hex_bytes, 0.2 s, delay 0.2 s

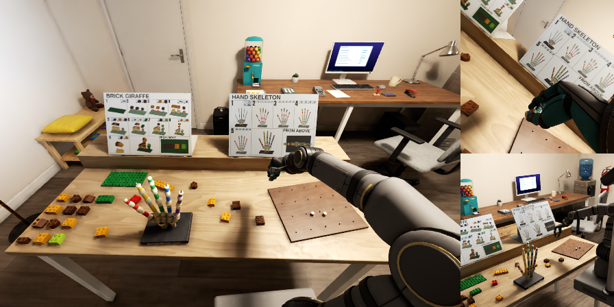R 156 482 474, -18 98 3, -6 -4 100, 5, tips 13 30 104, 20 47 106, 5 48 105. Base. Camera 1416, 0 62 79, 100 0 0

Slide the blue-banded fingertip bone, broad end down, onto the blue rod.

A717927B27F7819792FFF800800800800800800800800800800800800
